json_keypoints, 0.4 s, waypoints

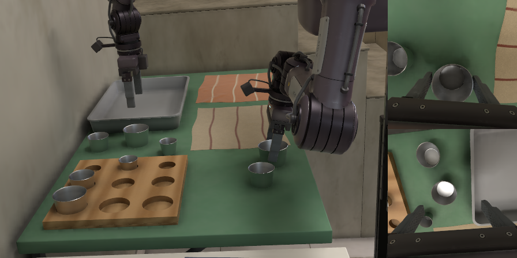R 560 -239 132, 0 0 -100, 0 -100 0, 110. L 203 -52 36, 22 0 -98, 1 -100 0, 77. Base. Camera 272 1133 556, 9 -93 -36, -99 -7 -8
{"right": {"points": [560.0, -239.7, 252.0, 560.0, -174.5, 132.1, 559.5, -304.5, 131.9]}, "left": {"points": [177.2, -52.2, 153.5, 203.8, -100.8, 36.6, 202.8, -4.1, 36.2]}, "base": [0.0, 0.0, 0.000]}

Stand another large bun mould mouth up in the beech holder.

{"right": {"points": [559.8, -239.4, 252.2, 559.9, -174.3, 132.2, 559.4, -304.3, 132.1]}, "left": {"points": [176.6, -51.9, 153.9, 203.1, -97.4, 36.9, 202.3, -6.7, 36.6]}, "base": [-0.1, 0.0, 0.000]}
